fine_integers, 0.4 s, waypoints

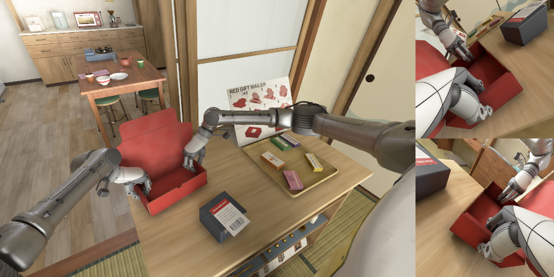R 668 -54 47, 0 0 -100, -12 99 0, 5, tips 17 42 133, 25 63 134, 6 63 133, -11 46 61. L 654 191 44, -1 0 -100, -5 100 0, 4, tips 17 -39 134, 25 -60 134, 6 -60 134, -11 -47 60. Base. Camera 130 242 667, 66 -44 -60, -54 -84 1
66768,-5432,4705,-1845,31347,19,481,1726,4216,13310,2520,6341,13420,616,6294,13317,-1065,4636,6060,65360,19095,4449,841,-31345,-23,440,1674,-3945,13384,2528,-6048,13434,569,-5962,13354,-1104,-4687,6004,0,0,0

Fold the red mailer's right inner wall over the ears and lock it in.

68410,-6584,4778,-1624,31360,60,0,1423,5804,12714,2449,5892,13283,618,5711,13118,-1063,4629,6066,66916,17984,4580,705,-31458,-23,54,1373,-5837,12683,2429,-5627,13325,547,-5045,12837,-1104,-4681,6006,-12,8,5
